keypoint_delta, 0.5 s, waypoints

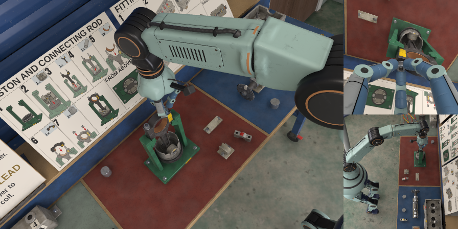R -121 592 414, 0 100 1, -85 0 -52, 11, tips 0 -13 147, 11 6 147, -12 7 147. Base. Camera 863, -14 83 54, 99 17 0

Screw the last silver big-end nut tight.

R500501500492500474509500524t500517491i480489486m521487486 B500500500
